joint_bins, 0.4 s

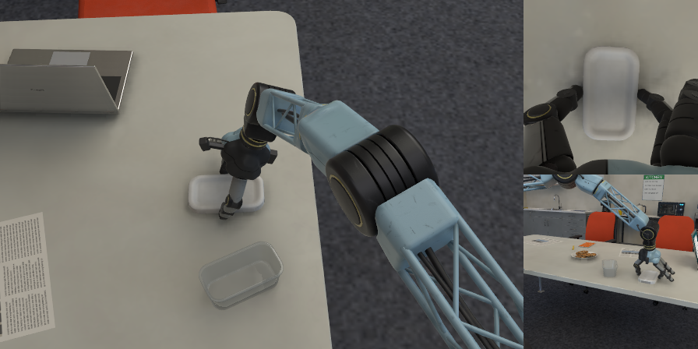R joints 16 74 -11 54 40 50 1, 956 -249 764, 26 26 -93, 70 -71 0, 95, tips 0 -61 176, 30 122 159, 0 57 178, -30 125 157. Torso joints 524. Camera 272 344 1962, 43 -44 -79, -74 -68 -2

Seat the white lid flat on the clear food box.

128 128 128 128 128 128 128 131 128 130 128 128 119 136 128 118 127 128 121 133 128
